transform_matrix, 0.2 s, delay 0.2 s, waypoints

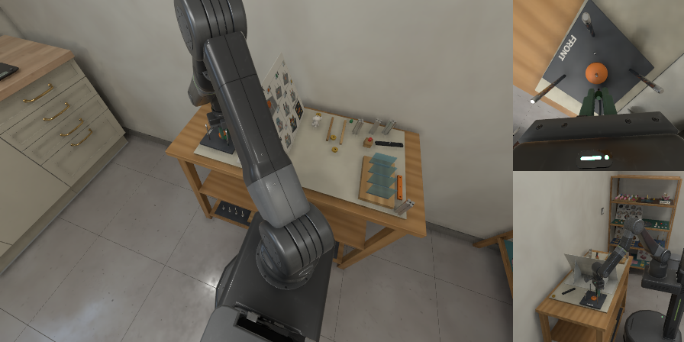R 457 382 59, 0 0 -100, 69 -72 0, 14. Base. Camera -102 28 728, 53 20 -82, 35 -94 0
matrix: 0.723 0.691 -0.003 0.457 0.691 -0.723 0.001 0.382 -0.001 -0.002 -1.000 0.059; gripper: 0.014
base: 0.000 0.000 0.000

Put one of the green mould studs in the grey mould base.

matrix: 0.723 0.691 -0.002 0.458 0.691 -0.723 0.001 0.382 -0.001 -0.002 -1.000 0.050; gripper: 0.000
base: 0.000 0.000 0.001
